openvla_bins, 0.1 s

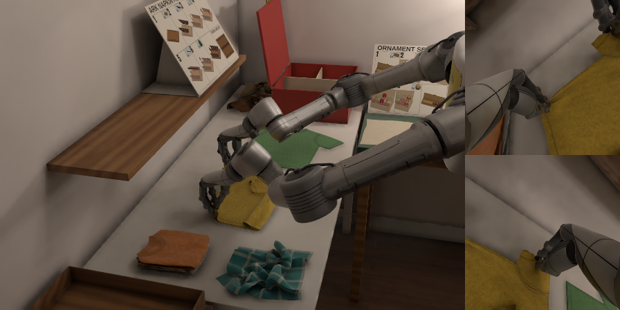R -15 24 1770, -7 87 49, -92 -25 30, 0, tips 17 42 134, 25 53 135, 6 51 134, -11 51 131. L -54 150 1596, -7 87 49, 92 25 -30, 0, tips 18 -45 134, 25 -51 135, 9 -56 137, -11 -51 131. Base. Camera 888, -4 -89 -45

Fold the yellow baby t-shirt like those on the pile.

135 126 124 129 126 132 0 128 128 128 128 128 128 128 128 128 128 128 128 130 127 127 130 126 133 0 128 128 128 128 128 128 128 128 128 128 128 128 128 128 128
